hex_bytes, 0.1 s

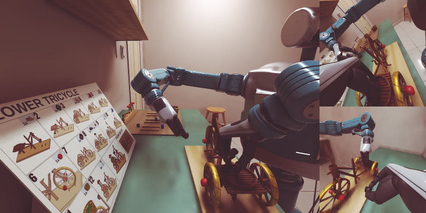R 74 205 443, 57 82 10, 7 7 -99, 4, tips 15 32 124, 16 59 125, 7 44 66. L 172 230 310, -1 100 0, 49 0 -87, 0, tips 15 -38 124, 16 -57 125, 6 -44 74. Base. Camera 1121, 0 25 97, 100 1 0

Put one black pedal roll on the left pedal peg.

82387D87E8118A5881FFF800800800800800800800800800800800800800800800F73800816803800800800800800800800800800
